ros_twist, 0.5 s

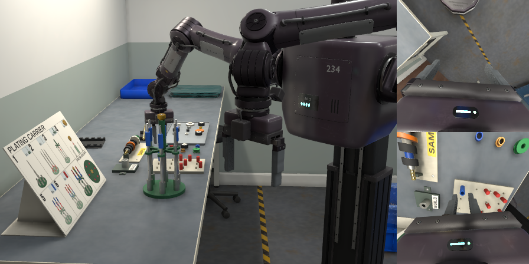R 52 -768 98, 0 0 -100, -83 56 0, 26. L 506 77 315, 0 0 -100, 0 100 0, 110. Base. Camera 1198 642 659, -67 -69 -28, -72 70 -1

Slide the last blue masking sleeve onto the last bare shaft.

right_twist: {linear: {x: 0.001, y: 0.000, z: -0.007}, angular: {x: 0.00, y: 0.00, z: 0.00}}
right_gripper: {position: 0.026}
left_twist: {linear: {x: 0.000, y: 0.000, z: 0.000}, angular: {x: 0.00, y: 0.00, z: 0.00}}
left_gripper: {position: 0.110}
cmd_vel: {linear: {x: 0.000, y: 0.000}, angular: {z: 0.000}}
